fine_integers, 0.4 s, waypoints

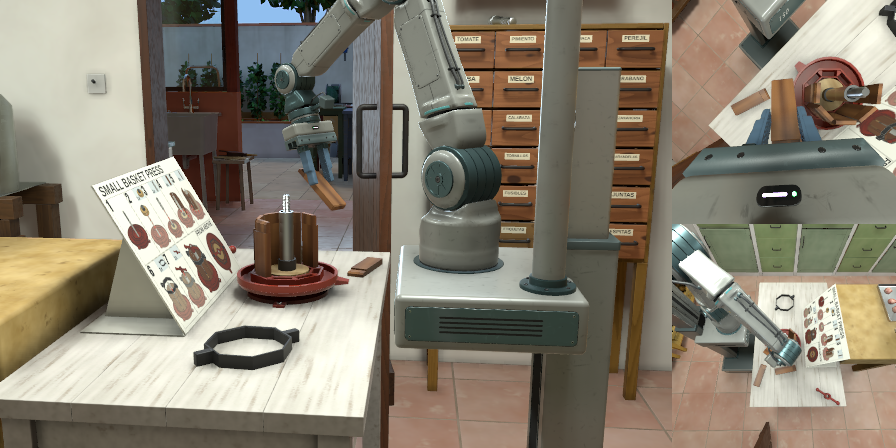R 347 -226 226, -27 21 -94, 63 77 -1, 37. Base. Camera 139 1315 456, 11 -97 -21, -99 -11 0
34669,-22629,22563,-9459,-26390,-1471,3663,0,0,0

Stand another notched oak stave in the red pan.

36424,-11422,25417,-15043,-27324,-132,2666,1,0,-1
